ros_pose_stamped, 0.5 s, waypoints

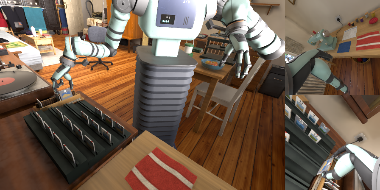R 207 -513 872, -5 6 -100, 62 -78 -8, 30, tips 13 10 104, 13 68 105, 5 37 53. L 389 114 1060, 0 0 -100, -100 0 0, 81, tips 13 10 103, 18 -89 104, 3 -90 105. Base. Camera 807 -256 1217, -84 15 -52, 13 99 7
right_pose: {position: {x: 0.2074, y: -0.5129, z: 0.8717}, orientation: {x: -0.944, y: -0.327, z: 0.016, w: 0.036}}
right_gripper: {position: 0.0302}
right_thumb: {thumb_x: 0.0132, thumb_y: 0.0097, thumb_z: 0.1042}
right_index: {index_x: 0.0129, index_y: 0.0677, index_z: 0.1053}
right_middle: {middle_x: 0.0052, middle_y: 0.0373, middle_z: 0.0534}
left_pose: {position: {x: 0.3886, y: 0.1136, z: 1.0597}, orientation: {x: 0.707, y: -0.707, z: -0.001, w: 0.001}}
left_gripper: {position: 0.0806}
left_thumb: {thumb_x: 0.0127, thumb_y: 0.0103, thumb_z: 0.1033}
left_index: {index_x: 0.0178, index_y: -0.0891, index_z: 0.1043}
left_middle: {middle_x: 0.0035, middle_y: -0.0896, middle_z: 0.1052}
base: {forward: 0.0000, left: 0.0000, turn_left: 0.000}

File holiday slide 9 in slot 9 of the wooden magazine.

right_pose: {position: {x: 0.1733, y: -0.5398, z: 0.8753}, orientation: {x: -0.996, y: 0.068, z: 0.004, w: 0.061}}
right_gripper: {position: 0.0152}
right_thumb: {thumb_x: 0.0138, thumb_y: 0.0184, thumb_z: 0.1033}
right_index: {index_x: 0.0136, index_y: 0.0592, index_z: 0.1044}
right_middle: {middle_x: 0.0052, middle_y: 0.0374, middle_z: 0.0534}
left_pose: {position: {x: 0.3889, y: 0.1138, z: 1.0596}, orientation: {x: 0.707, y: -0.707, z: 0.000, w: 0.001}}
base: {forward: 0.0000, left: -0.0001, turn_left: 0.000}
